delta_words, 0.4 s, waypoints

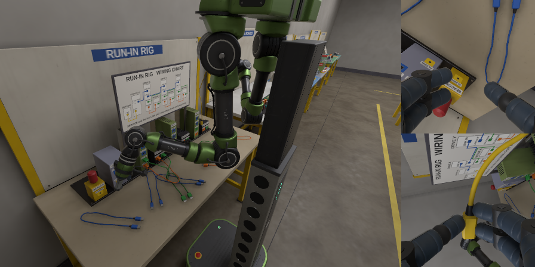R 72 254 1205, -87 33 -38, 31 94 13, 7, tips 0 -11 144, 12 13 146, -12 13 146. L -294 598 609, -29 91 30, -19 25 -95, 32, tips 0 25 145, 12 -24 146, -12 -24 146. Base. Camera 843, 2 50 87, 100 -5 0

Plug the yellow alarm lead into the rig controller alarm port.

R left 2 up 2 near 10 tipaway 1 close 7t500510496i500491496m500491496 L left 2 down 2 near 8 tipaway 0t500501500i500500500m500499500 B461582500
